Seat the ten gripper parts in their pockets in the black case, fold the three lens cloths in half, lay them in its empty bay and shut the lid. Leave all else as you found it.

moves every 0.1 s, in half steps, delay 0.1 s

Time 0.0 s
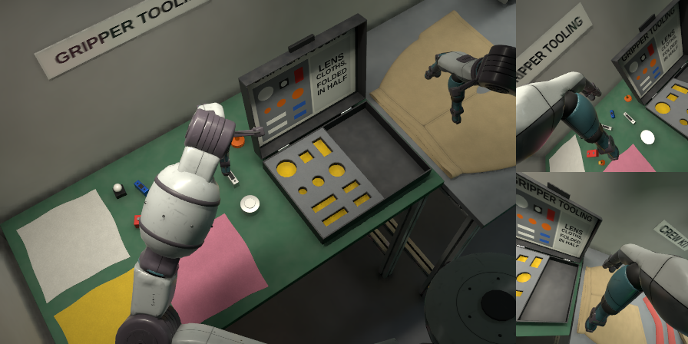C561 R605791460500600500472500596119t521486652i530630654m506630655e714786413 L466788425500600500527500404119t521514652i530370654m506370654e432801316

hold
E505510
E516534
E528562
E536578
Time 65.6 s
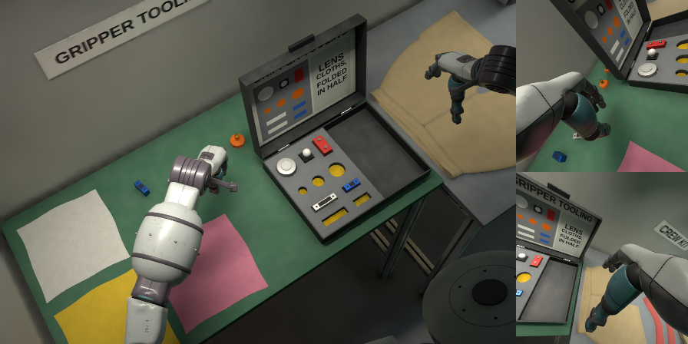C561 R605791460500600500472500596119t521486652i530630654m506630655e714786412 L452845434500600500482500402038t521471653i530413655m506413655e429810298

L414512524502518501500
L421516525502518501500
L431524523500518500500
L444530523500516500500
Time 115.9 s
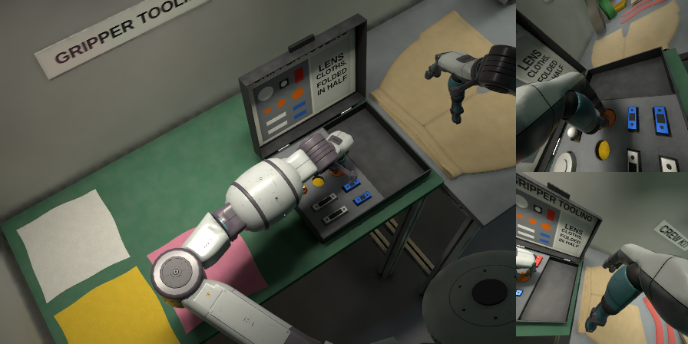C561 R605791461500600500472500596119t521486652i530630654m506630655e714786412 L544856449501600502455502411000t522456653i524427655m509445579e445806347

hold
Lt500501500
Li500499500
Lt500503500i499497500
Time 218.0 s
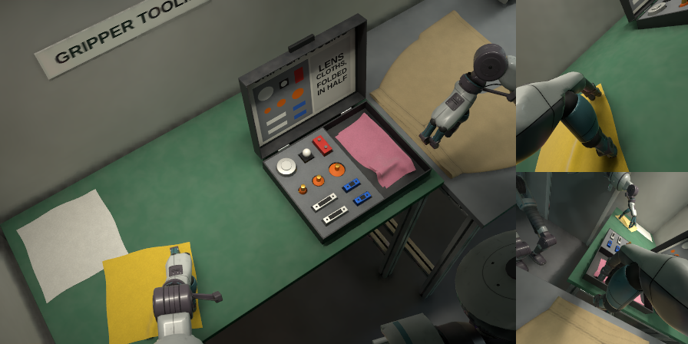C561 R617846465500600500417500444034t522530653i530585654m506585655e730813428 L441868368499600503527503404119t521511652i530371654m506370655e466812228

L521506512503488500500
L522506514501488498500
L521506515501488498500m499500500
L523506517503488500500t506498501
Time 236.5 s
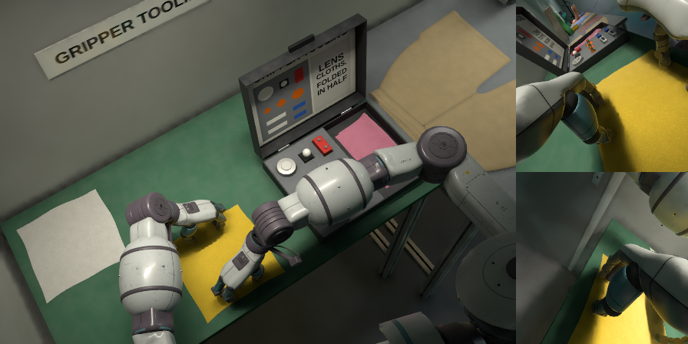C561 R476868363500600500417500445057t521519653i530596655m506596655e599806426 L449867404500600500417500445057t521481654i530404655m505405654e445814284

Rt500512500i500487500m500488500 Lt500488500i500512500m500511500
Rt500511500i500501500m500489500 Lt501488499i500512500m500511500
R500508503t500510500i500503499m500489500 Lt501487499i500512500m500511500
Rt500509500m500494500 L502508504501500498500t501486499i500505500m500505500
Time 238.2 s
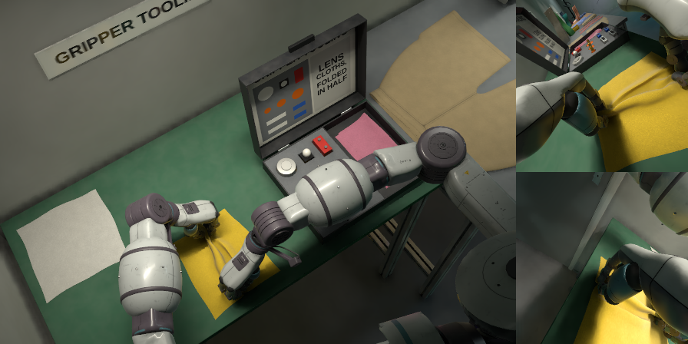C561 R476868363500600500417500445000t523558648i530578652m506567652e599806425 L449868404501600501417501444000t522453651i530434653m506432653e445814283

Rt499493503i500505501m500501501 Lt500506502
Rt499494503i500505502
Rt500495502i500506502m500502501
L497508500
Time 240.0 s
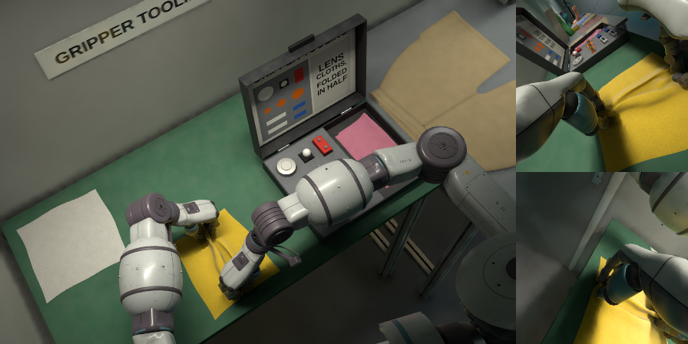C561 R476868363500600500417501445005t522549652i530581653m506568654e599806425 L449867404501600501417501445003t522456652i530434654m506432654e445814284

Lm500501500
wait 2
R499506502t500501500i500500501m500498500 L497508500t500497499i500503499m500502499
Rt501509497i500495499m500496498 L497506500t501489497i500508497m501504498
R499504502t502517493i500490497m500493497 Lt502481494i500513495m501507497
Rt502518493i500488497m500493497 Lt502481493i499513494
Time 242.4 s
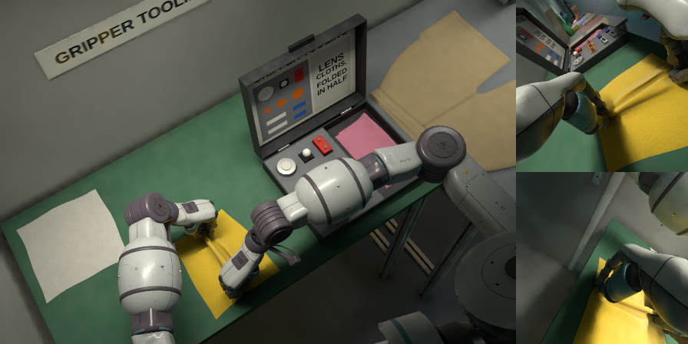C561 R476866364501600500417501445000t523559649i530576653m507560652e599805425 L449865404501600500417501444000t522453652i531436655m506440653e445814283

R500482500 L500484500i497516493
R500482500 L499484502t502479492
R500482500 L500484503499500502500i498517493m500505497
R500484500 L502484501
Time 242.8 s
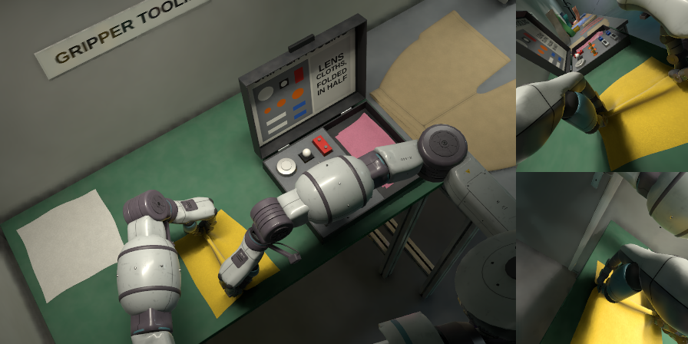C561 R476862364501600500417501445000t523559649i530576653m507560652e599804425 L449862404500600500417500444000t521453652i528435655m506440653e445813284

R499484502 L500484500
R499486502 L498486499
R500490500e504490501 L500492500
Re500494500
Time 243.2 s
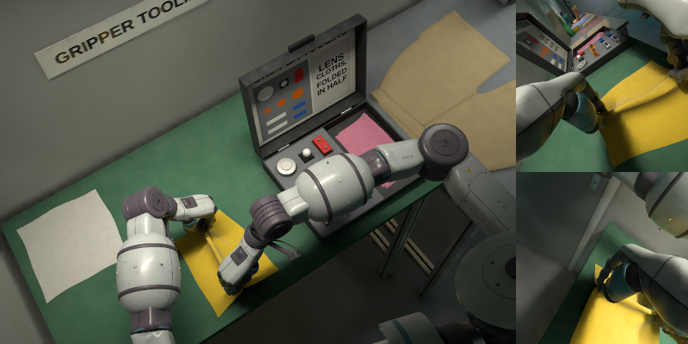C561 R476859364501600501417501445000t523559649i530576653m507560652e599802425 L449859404500600500417500444000t521453652i529435655m506440653e445813284

L500498500
hold
hold
hold
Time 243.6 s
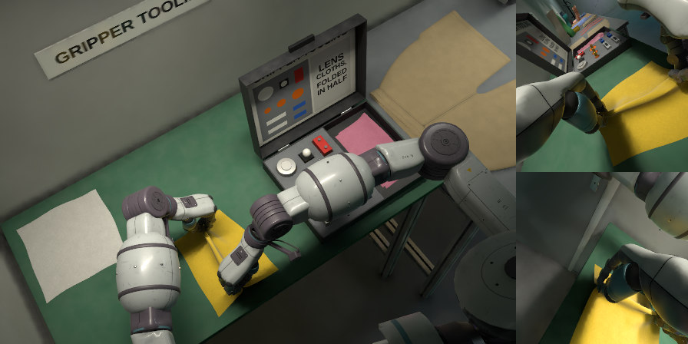C561 R476859364501600500417501445000t523559649i530576653m507560652e599802425 L448859404500600500417500444000t521453652i529435655m506440653e445813284

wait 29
R500492500 L500492500
R500482500 L500484500
R500474500 L500474500
R500470500e500482497 L500470500
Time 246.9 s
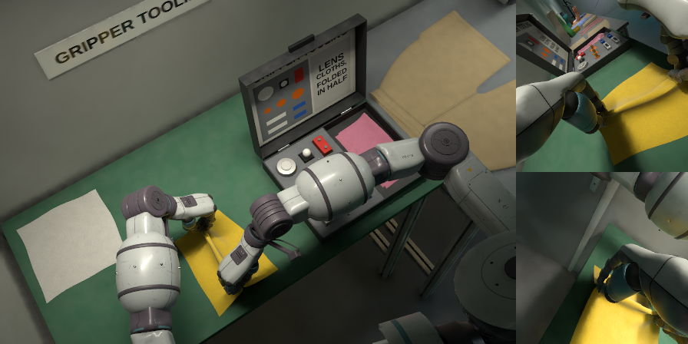C561 R476856364501600500417501445000t523559649i530576653m507560652e599801425 L448856404500600500417500444000t521453652i529435655m506440653e445813284

R500468500e500482497 L500468500
R500468500e500482497 L500468500
R500470500e501486498 L500470500
R499468502e500484497 L500470500
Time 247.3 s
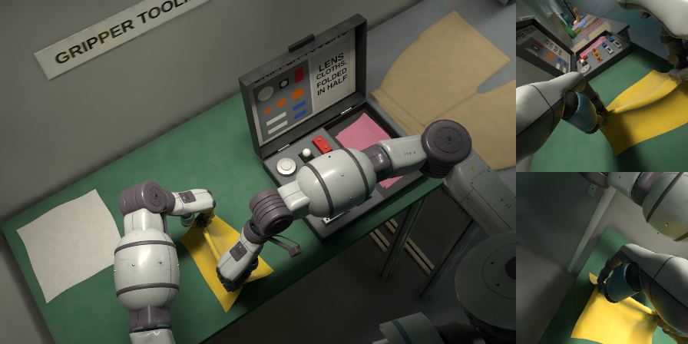C561 R476851364501600501417501445000t523559649i530576653m507560652e600797425 L448850404500600500417500444000t521453652i529435655m506440653e445812285

R500468500e500484497 L500470500
R500468500e500484497 L502468501
R502470501e501486498 L503470503
R505470504e507482501 L505470504
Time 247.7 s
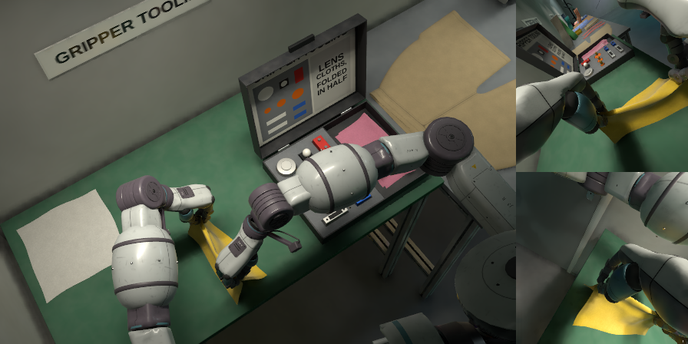C561 R476843364501600501417501445000t523559649i530576653m507560652e600794424 L449843404500600500417500444000t521453652i529435655m506440653e445811286

R508470506e512468502 L506470505
R509470508e514452499 L509470508e499500507
R512470507e516460500 L512470507e498496512
R512472507e516474503 L514472509
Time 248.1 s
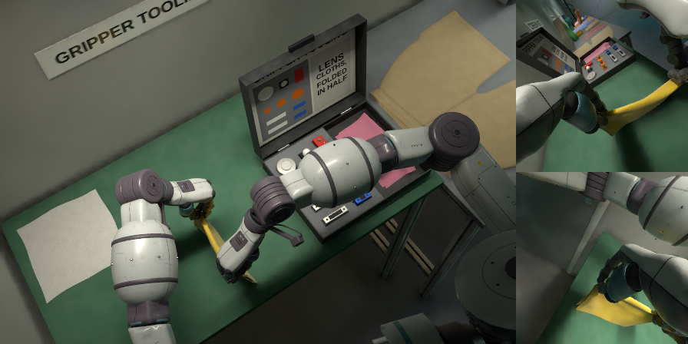C561 R478837365500600501417501445000t523560649i530576653m507560652e602786424 L451837405500600500417500444000t521453652i529435655m506440653e445810288

R510480506e510488503 L510478506
R506484505e506496502 L508486506
R503492503e506498502 L503492503
Re500500500
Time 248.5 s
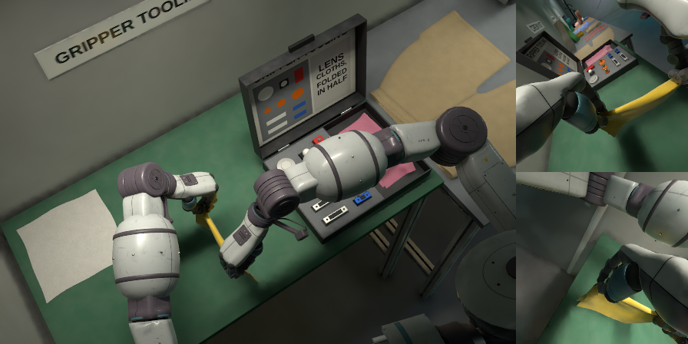C561 R480833366501600500417501445000t523560649i530576653m507560652e604784425 L452834406500600500417500444000t521453652i529435655m506440653e445810290

hold
L500500500
hold
hold
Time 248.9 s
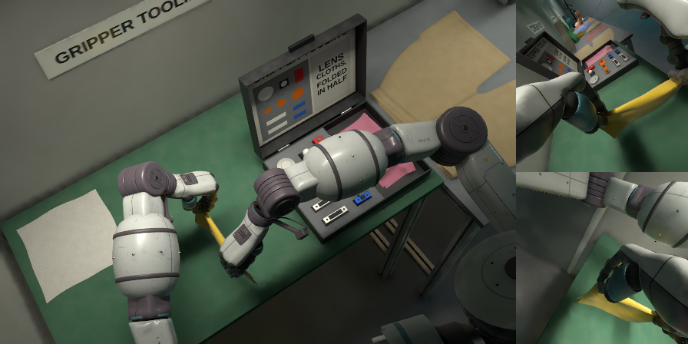C561 R480833366501600500417501445000t523560649i530576653m507560652e604784425 L452833406500600500417500444000t521453652i529435655m506440653e445810290

R500500500
hold
hold
hold
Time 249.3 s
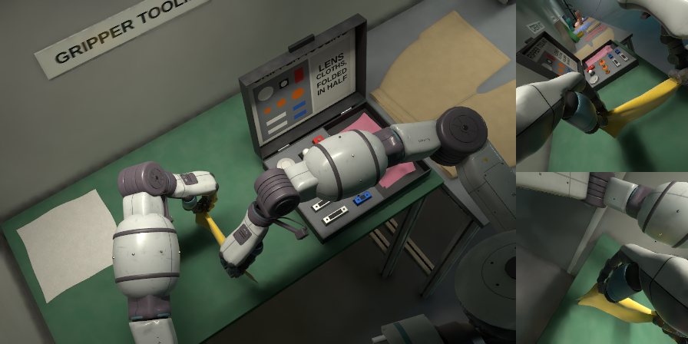C561 R480833366501600500417501445000t523560649i530576653m507560652e604784425 L452833406500600500417500444000t521453652i529435655m506440653e445810290

hold
hold
hold
hold
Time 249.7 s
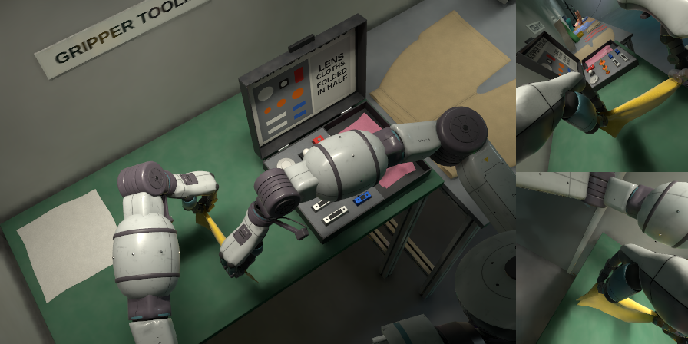C561 R480833366501600500417501445000t523560649i530576653m507560652e604784425 L452833406500600500417500444000t521453652i529435655m506440653e445810290

hold
hold
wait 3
R511490512 L511490509
R522480524e528488513 L523480522
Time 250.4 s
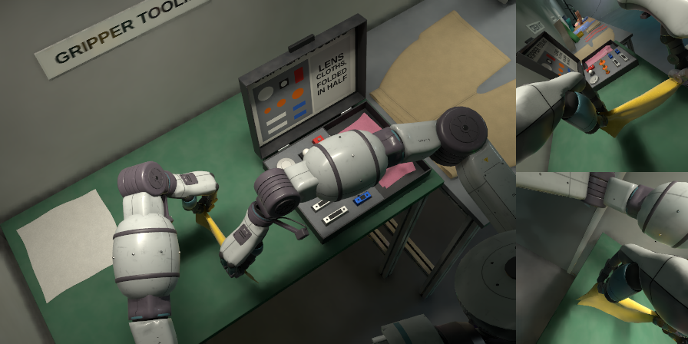C561 R480833367501600500417501445000t523560649i530576653m507560652e605784425 L453833407500600500417500444000t521453652i529435655m506440653e445809291

R534470537e539462512 L537470534
R542468543e551456514 L543466539
R544466545e553472518 L547466540
R544470545e550490521 L547470540
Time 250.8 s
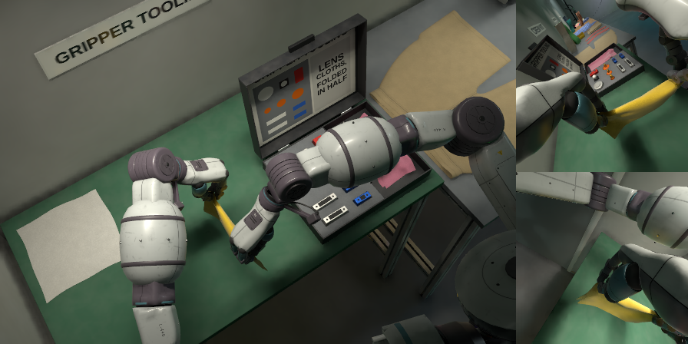C561 R488826375500600501417501445000t523560649i530576653m507560652e615777429 L461826414500600500417500444000t521453652i529435655m506440653e445808299

R545472546498500499500e547496522 L548474543
R545476546e551516527 L548478543
R548482546e549518526 L549484541
R549488544 L549490541
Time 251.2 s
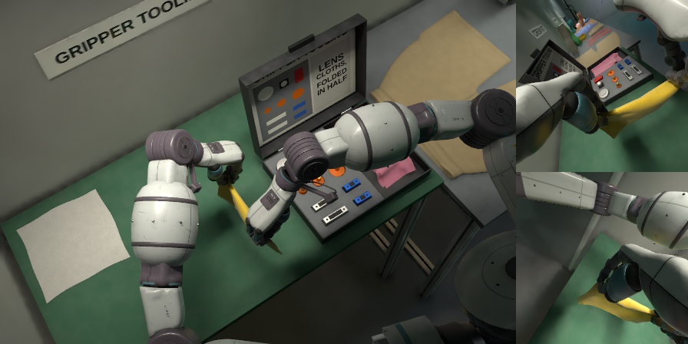C561 R498821385500600500417500445000t523560649i530576653m507560652e625779434 L471821423500600500417500444000t521453652i529435655m506440653e445806308

R549488544t501510496 L550492543
R550492543 L553492542
R552494544e555506518 L553492542
R554494545e555502515 L552494544
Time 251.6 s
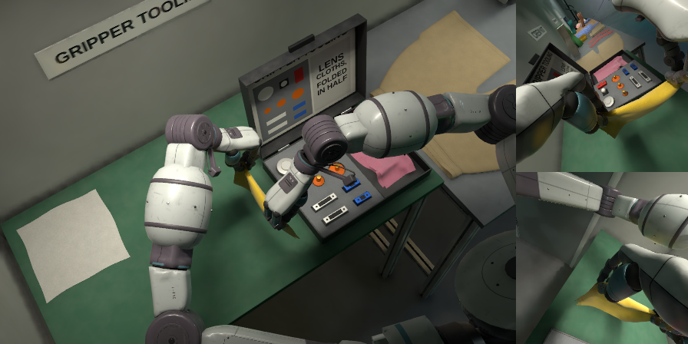C561 R510819395500600500417500445000t523560649i530576653m507560652e636781438 L483820433500600500417500444000t521453652i529435655m506440653e447805317

R555494544e558504515 L555494544e508488543
R555494544e558510515 L553498542e509488545
R555494544e558510512 L553496542e514490543
R556496542e556508511 L556498542
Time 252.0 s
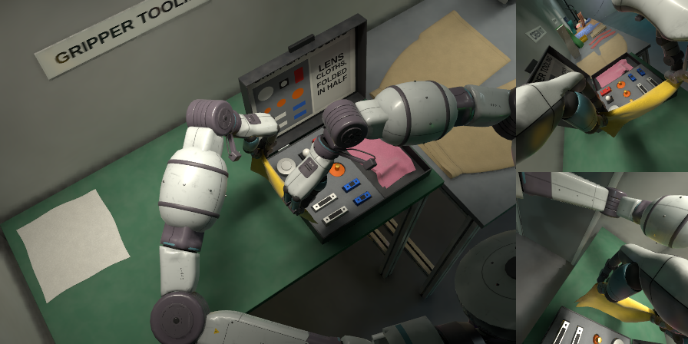C561 R521818404500600500417500445000t523560649i530576653m507560652e649782441 L495819442500600500417500444000t521453652i529435655m506440653e449802327

R556500542t501510496e558508509 L556498542
R557500541 L556500539
R557500541 L556502539
R557500541i499490497m500497499 L557502538
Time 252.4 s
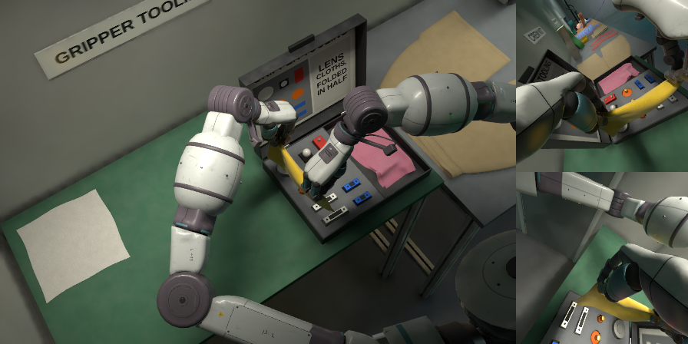C561 R532818412500600500417500445000t523560649i530576653m507560652e661785443 L505819449500600499417500444000t521453652i529435655m506440653e452801337

R557500541t501510496e556508502 L556500539
R559500539e557508501 L559500539e519494545
R559502539t501511495m500497498e557510501 L559502539e521488546
R557500538e555510500 L557498538e522486545
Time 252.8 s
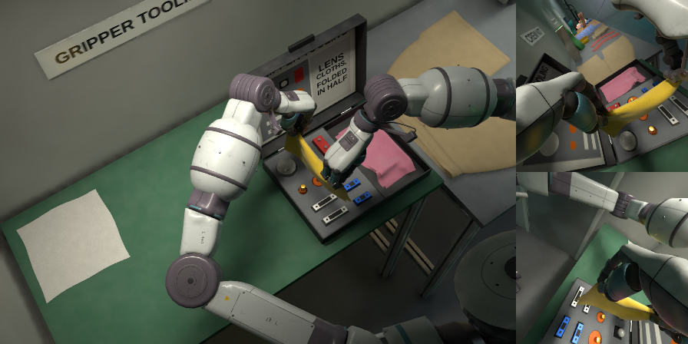C561 R546818421500600500417500445000t523561649i530576653m506559652e673788443 L519819459500600499417500445000t521453652i529435655m506440653e456800347

R558504536e552512497 L556506536i500518493e524492546
R557502538i500489497e554516498 L556504536
R557504538e552514497 L556504536t503478492
R557504538e552514494 L556502536
